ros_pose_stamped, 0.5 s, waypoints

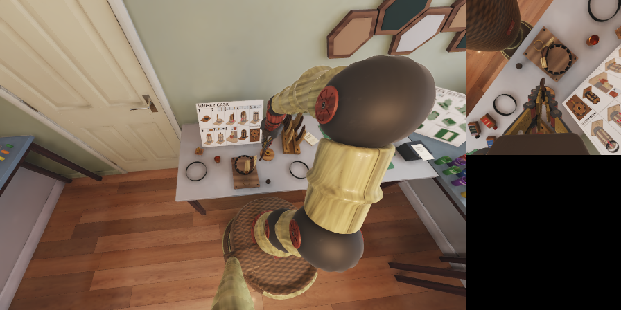R 437 -117 247, 0 -1 -100, 84 54 0, 6. Base. Camera 40 173 945, 48 -13 -87, -26 -97 0
pose: {position: {x: 0.4374, y: -0.1174, z: 0.2470}, orientation: {x: 0.478, y: 0.878, z: -0.003, w: 0.002}}
gripper: {position: 0.0056}
base: {forward: 0.0000, left: 0.0000, turn_left: 0.000}

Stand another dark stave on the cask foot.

pose: {position: {x: 0.4221, y: -0.0964, z: 0.2462}, orientation: {x: 0.211, y: 0.978, z: -0.001, w: -0.003}}
gripper: {position: 0.0000}
